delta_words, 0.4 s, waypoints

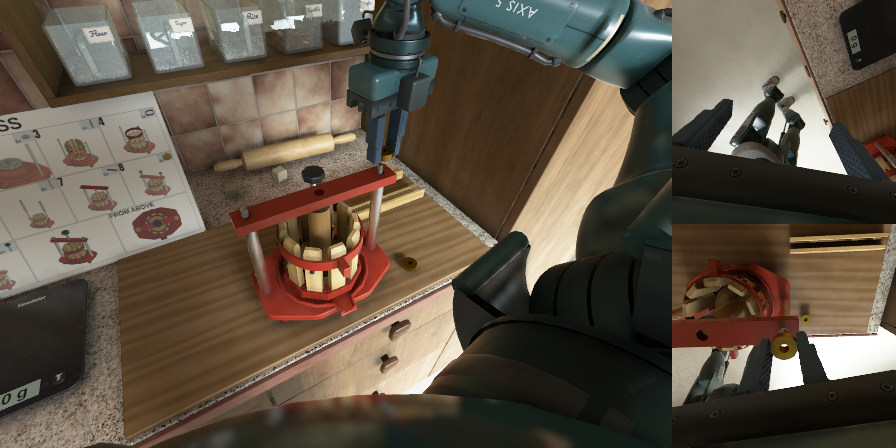R 69 243 401, -1 100 1, 78 0 63, 28. L -377 166 -54, 0 100 0, 20 0 98, 110. Base. Head -38 45. Camera 1410, 0 70 71, 100 0 0

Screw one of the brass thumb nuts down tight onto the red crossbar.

R down 18 cw 1 close 5 L right 0 tipaway 0 B501500500
